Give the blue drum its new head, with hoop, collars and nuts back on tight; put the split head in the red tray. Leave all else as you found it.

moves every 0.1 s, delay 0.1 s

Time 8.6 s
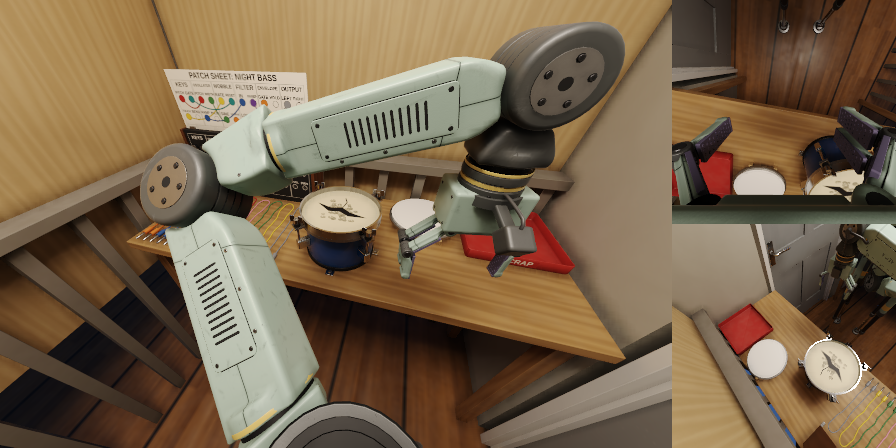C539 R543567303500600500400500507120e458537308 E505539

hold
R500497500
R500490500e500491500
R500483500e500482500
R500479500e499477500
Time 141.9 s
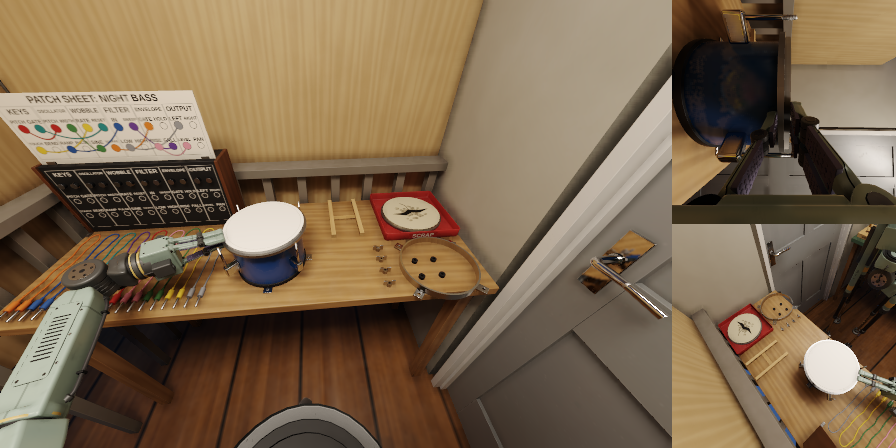C539 R425600351586501551501400501015e409606237 E484539

R500506500
hold
hold
R500501500500500500512
hold
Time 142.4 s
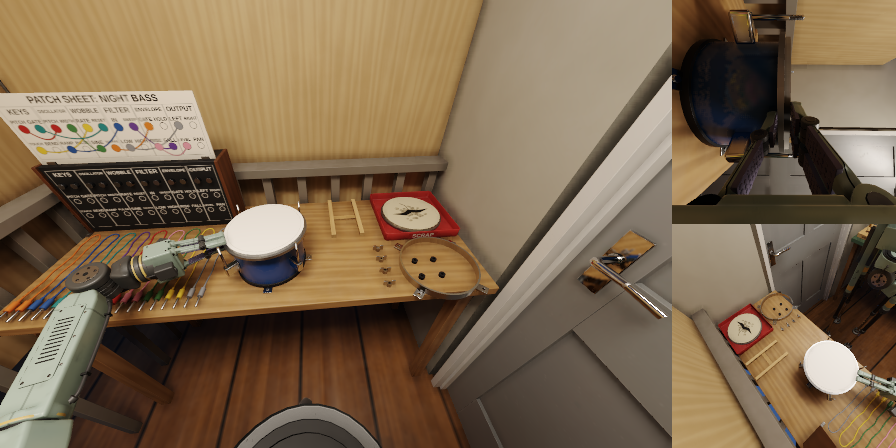C539 R425602351586501551501400501015e410607238 E484539

hold
hold
hold
hold
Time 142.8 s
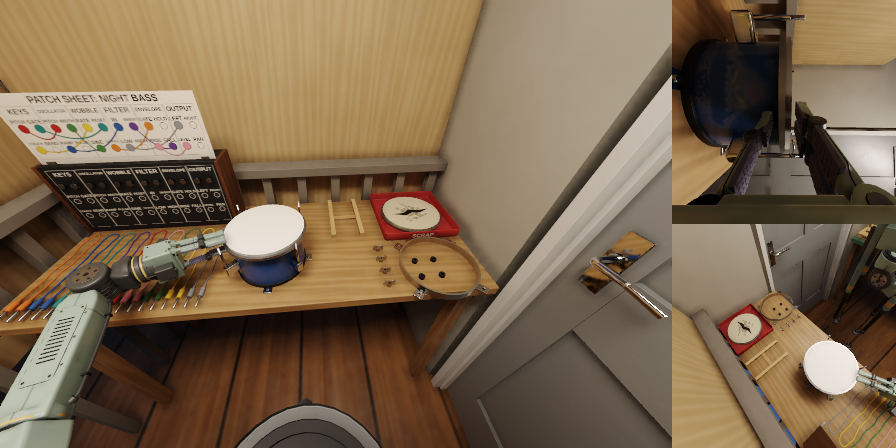C539 R425602351586501551501400501028e410607238 E484539

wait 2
R493499496
R486499492
R480498488
R477496487
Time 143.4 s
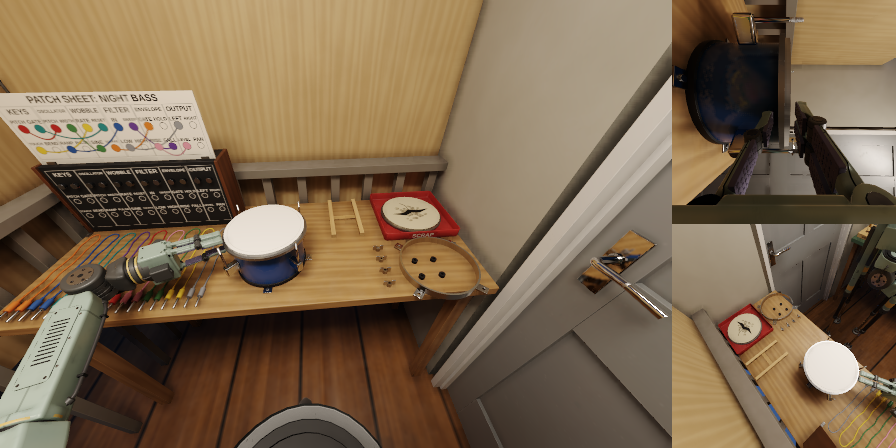C539 R421602349586501551501400501028e409607237 E484539

R476487486499500502500
R479476487497500505500
R486465489494500510500
R494460491491501515500
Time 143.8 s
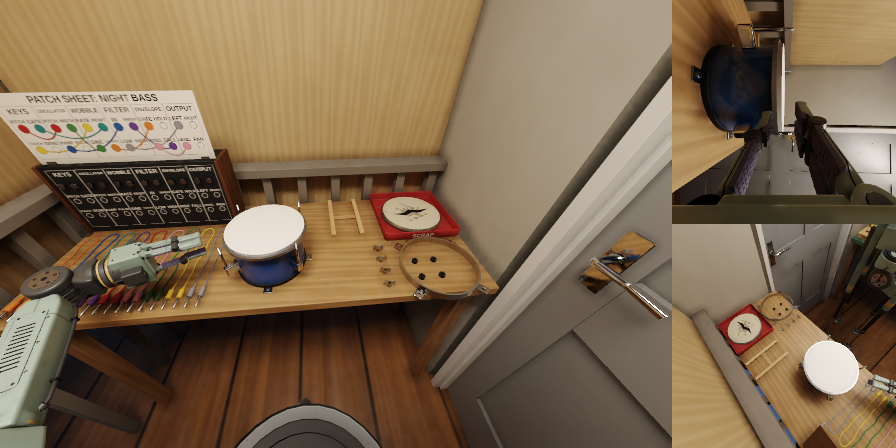C539 R412595343586506551505400503028e407597235 E484539

R509469496489501519500e495446494
R523481501488501520500e498446494
R532490504487501521500e501450495
R535494506487502521500e504451500
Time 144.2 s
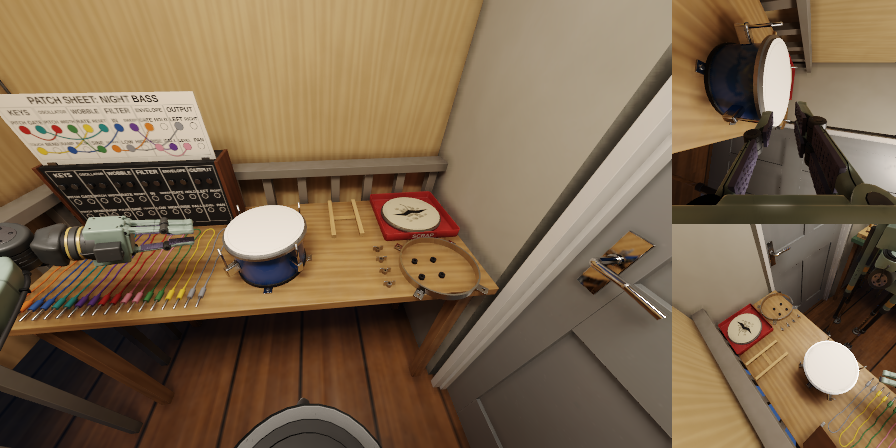C539 R417584342581536546531407519028e406576233 E484539

R537495508488503522500
R538496511490504522500
R539497514491504523500
R542497518491506523500e512459530
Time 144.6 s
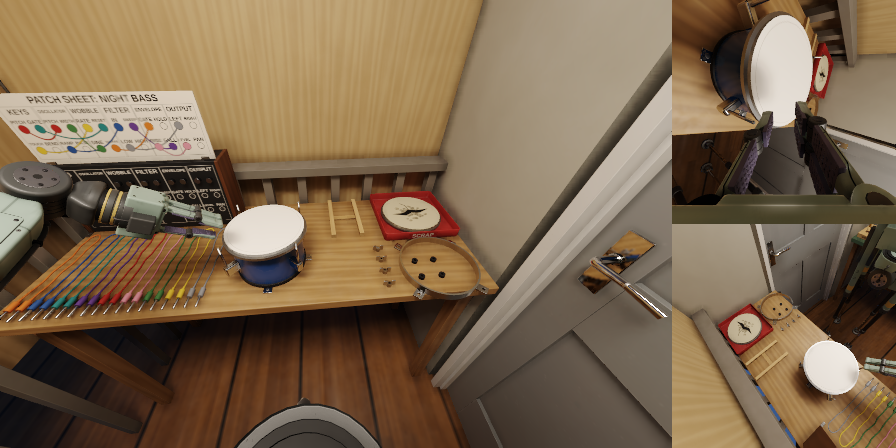C539 R433582346566567535559425531028e410555239 E484539

R545498523492508524500e510474543
R547499528494510524500e509489554
R550500533495513524500e513497568
R552502537496515523500e520500577
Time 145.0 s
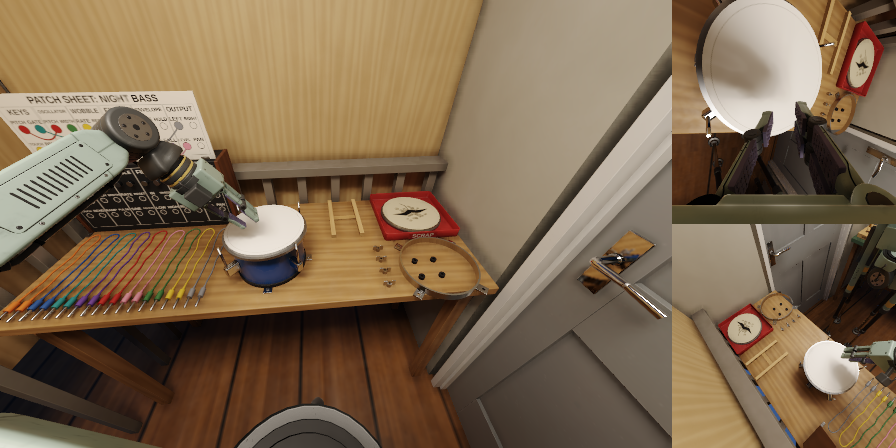C539 R451581356543588520584453528028e414548260 E484539

R556505536496515522500e529496576
R558508531496514519490e537487566
R560513522496512516500e537495559
R561517514496509513500e535502552
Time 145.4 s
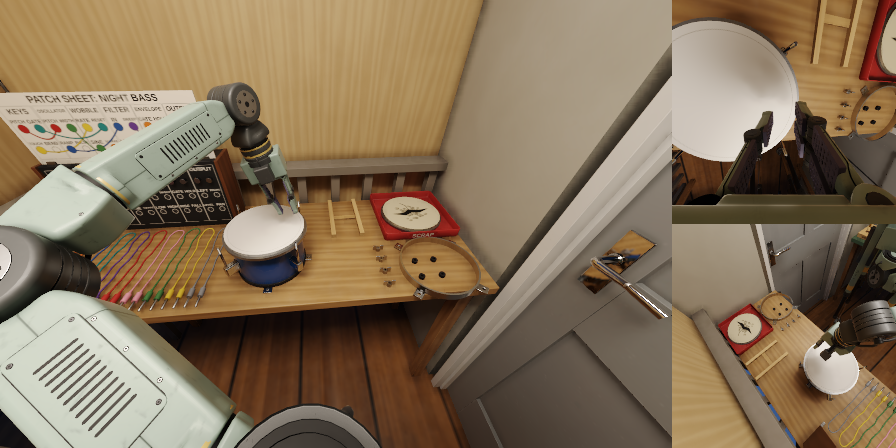C539 R474583370518598507598481512023e427545289 E484539

R562523504497505509500e530504540
R562526496498502506500
R559528489499500504500
R558529485e521506523
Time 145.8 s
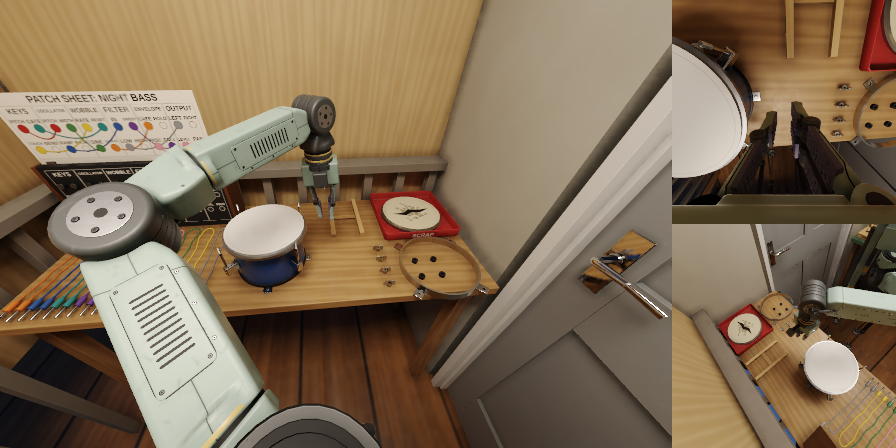C539 R499593371505600502600495506018e439546303 E484539

R557529484499499501500e520518526
R557529484499499501500e524519528
R558529484500498501500e529513526
R558529484500498501500
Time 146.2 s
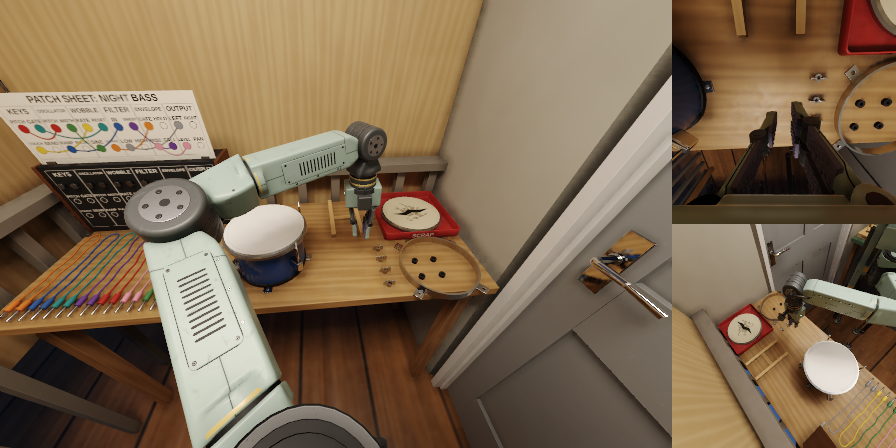C539 R523605364502600501600497507018e449552314 E484539

R556529484499499501500
R550525487499499501500
R539519490500499501500
R526512493
